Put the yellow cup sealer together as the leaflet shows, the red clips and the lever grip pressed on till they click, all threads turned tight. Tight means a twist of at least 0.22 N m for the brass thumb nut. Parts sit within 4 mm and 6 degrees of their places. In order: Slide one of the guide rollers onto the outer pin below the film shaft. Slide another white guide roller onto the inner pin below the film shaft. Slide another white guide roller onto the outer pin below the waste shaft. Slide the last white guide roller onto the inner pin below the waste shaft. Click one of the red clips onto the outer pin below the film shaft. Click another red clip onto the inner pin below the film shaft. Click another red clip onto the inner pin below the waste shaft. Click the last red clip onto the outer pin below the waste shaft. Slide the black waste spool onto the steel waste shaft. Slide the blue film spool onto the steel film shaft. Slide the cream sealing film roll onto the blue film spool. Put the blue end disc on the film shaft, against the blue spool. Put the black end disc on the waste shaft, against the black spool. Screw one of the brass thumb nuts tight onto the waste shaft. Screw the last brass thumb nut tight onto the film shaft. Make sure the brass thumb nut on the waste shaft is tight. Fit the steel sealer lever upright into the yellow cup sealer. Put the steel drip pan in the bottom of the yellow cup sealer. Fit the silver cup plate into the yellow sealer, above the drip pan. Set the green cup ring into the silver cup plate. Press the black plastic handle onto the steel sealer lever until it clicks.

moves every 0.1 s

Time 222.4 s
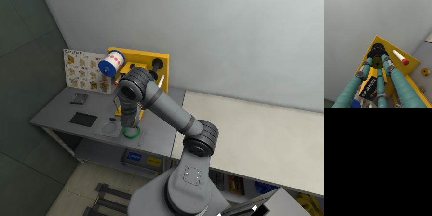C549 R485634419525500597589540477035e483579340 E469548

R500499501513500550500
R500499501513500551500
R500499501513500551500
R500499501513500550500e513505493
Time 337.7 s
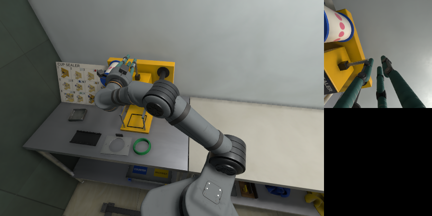C547 R463598419514500599451413507028e503577325 E485547

B508521500
B514532500
B518541500
B520549500
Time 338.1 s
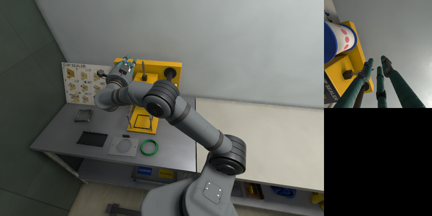C547 R463598418514500599451413507028e503577324 E485547

B523554500
B525558500
B526559500
B526559500
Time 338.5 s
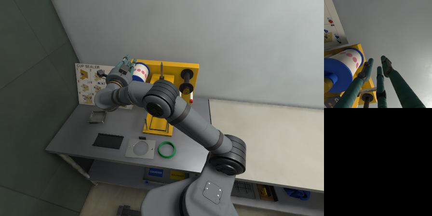C547 R463598419514500599451413507028e503577325 E485547

B523556500
B522552500
B520545500
B516538500
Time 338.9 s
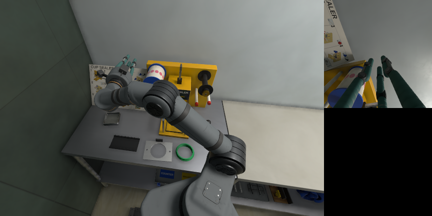C547 R463598418514500599451413507028e504577325 E485547

B512528500
B508517500
B503507500
hold
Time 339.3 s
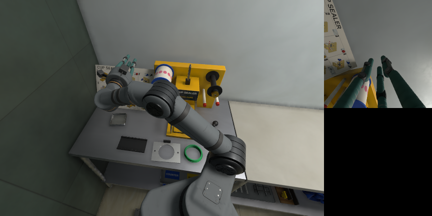C547 R463598418514500599451413507028e504577324 E485547

hold
hold
hold
hold
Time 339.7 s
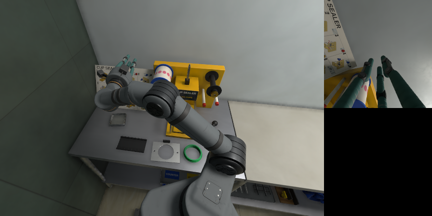C547 R463598418514500599451413507028e503577324 E485547

hold
hold
R496510497495501502500
R492521493490501504500
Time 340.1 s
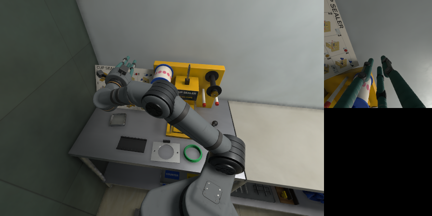C547 R462601418515505599453412512028e502577324 E485547

R487528490486502505500
R487533488483503505500
R486535488482502506500
R486535488483502506500
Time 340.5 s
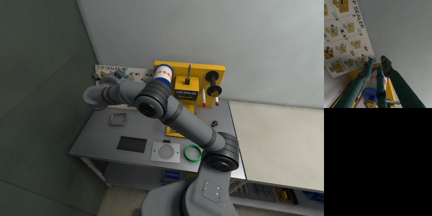C547 R456615413517530594461414534028e498577324 E485547

R487534488483502506500
R486535487482502506500
R486535487482503506500
R486535487482503507500
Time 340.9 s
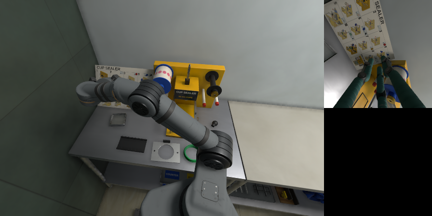C547 R450631407517555582471424557028e493578327 E485547

R486535487482502507500
R486534487482502506500
R486534487482502506500
R485534487483502507500
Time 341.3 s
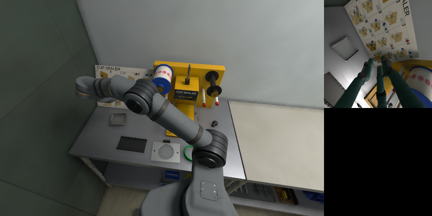C547 R444646401513576564479439577028e488581331 E485547

R486534487483502507500
R486533487482502506500
R485534486482502506500
R485534486482502507500
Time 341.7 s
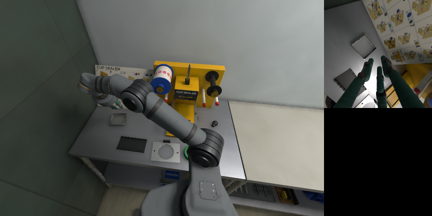C547 R437661395508591541487460591028e484585337 E485547

R486533486483502507500
R487533487483503507500
R486533486482503507500
R486533487483502506500
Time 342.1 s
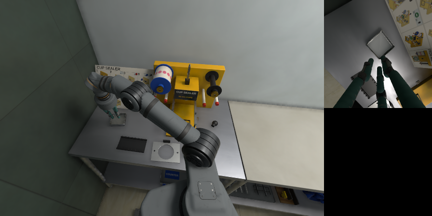C547 R431675389500599516494484599028e481593345 E485547

R489530491488501505500
R494527494492501503500
R498519497
R499512500499500501500
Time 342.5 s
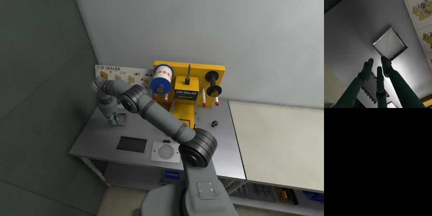C547 R428685387497600506495494600028e478600349 E485547

hold
hold
R500500500
hold
R500501501
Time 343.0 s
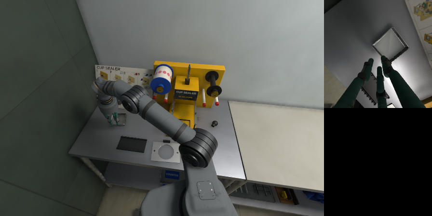C547 R428686387496600506495494600028e478601349 E485547

R499504504501502500500
R498508507501504500500
R498514505500504500500
R499519503
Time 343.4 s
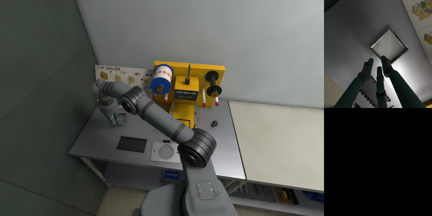C547 R428689389496600506500494600028e477604350 E485547

R499519502
R499516501e499513501
R499512500e501512500
R500509500e501507500
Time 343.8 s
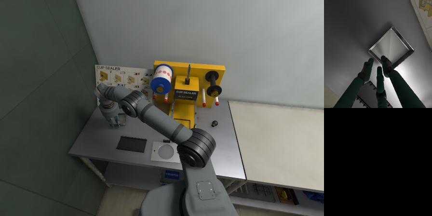C547 R427697390497600506500494600028e476610351 E485547

hold
hold
hold
R500500500500500500472
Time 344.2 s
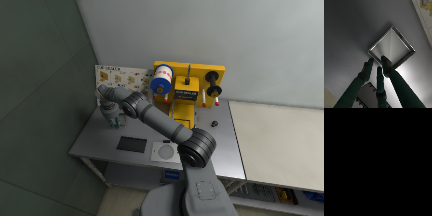C547 R427698390496600506500494600028e476610351 E485547

hold
hold
hold
hold
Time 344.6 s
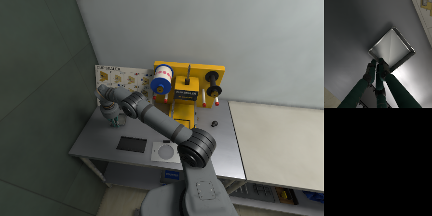C547 R427698390496600506500494600009e476611351 E485547

hold
hold
hold
hold
hold
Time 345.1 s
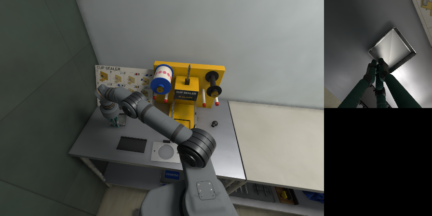C547 R427698390496600506500494600008e476611351 E485547

R500485499
R502470497
R507462487
R513463476500500499500
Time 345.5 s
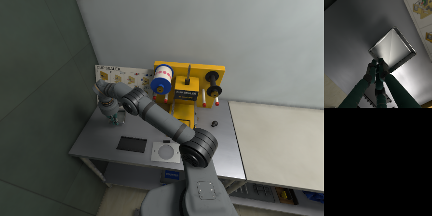C547 R429688387496600506500494600008e479603349 E485547

R521469469
R528476465498500498500
R534481464498501498500
R537483466498501498500
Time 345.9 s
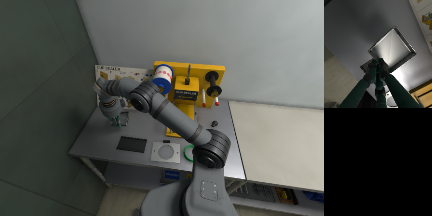C547 R440677373497600506500494600008e491588340 E485547

R540486467498501499500
R541488469497502499500e537478478
R543491470e538481477
R544493471498501499500
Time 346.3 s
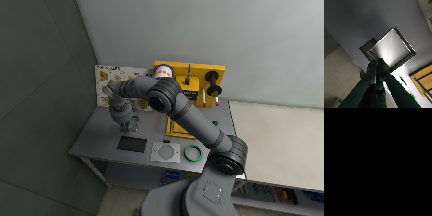C547 R458671360498600504502496600008e508578329 E485547

R544495473498502499500
R546498474498502499500
R546500476498502500500
R547501477498502500500
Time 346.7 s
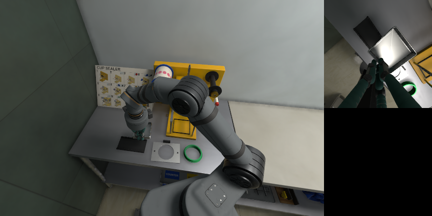C547 R477670348497600503505498600008e524569319 E485547

R549503479498502499500
R549506481499503499500
R548509483499503500500
R548510485499502500500e525486491
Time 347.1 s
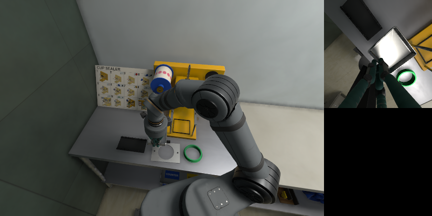C547 R498673340497600501509499600008e537563311 E485547

R548512488499502500500e523487496
R548515493499503500500e521493498
R547518498499503500500e518498504
R544519503500503500500e515501510
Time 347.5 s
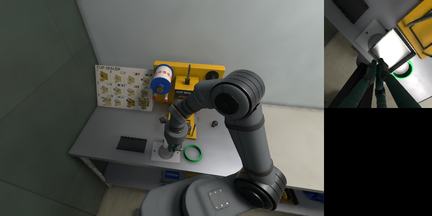C547 R519679337496600501513500599008e547559310 E485547

R532518511500502499500e509506514
R518514516500501499500
R507509514
R502505510
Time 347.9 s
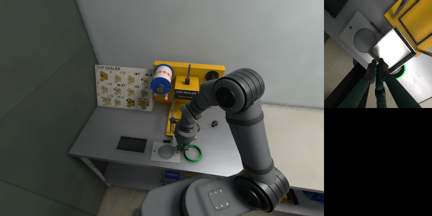C547 R529685342496600500515501599008e549562316 E485547

hold
hold
R500499500
hold
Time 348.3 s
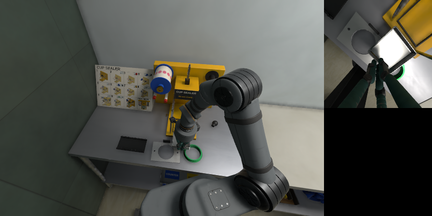C547 R529686343496600501515500599008e549562317 E485547

R500500503
R501499513499500502500
R502499525498500503500
R504500532
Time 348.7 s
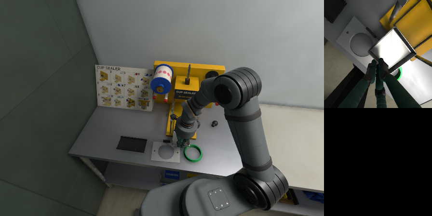C547 R529686349494600499515502599008e551564321 E485547

R505500535500500501500
R505500534
R506501534
R506501533
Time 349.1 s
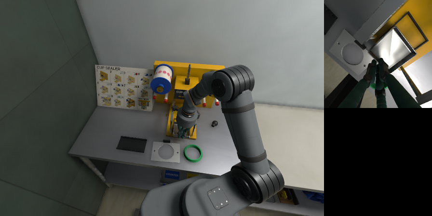C547 R532686364493600498514503599008e552568331 E485547

R505501531
R503501523
R502501514
R501500507
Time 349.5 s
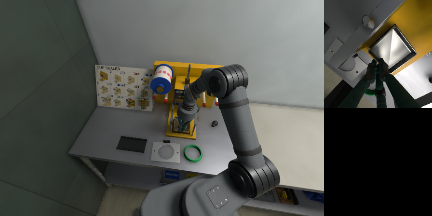C547 R533687374493600498514503599008e553571337 E485547

hold
R500499500
hold
R500500500
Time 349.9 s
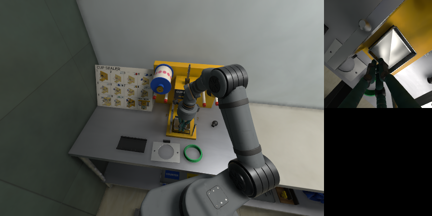C547 R533686375493600499514502599008e553571337 E485547

R499504500
R499507500501500500500
R499507501
R500505500
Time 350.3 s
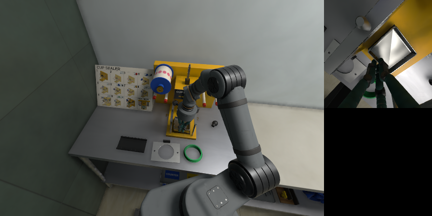C547 R533689375493600499514502599008e552572338 E485547

R501504501
hold
R503501502
R504501503
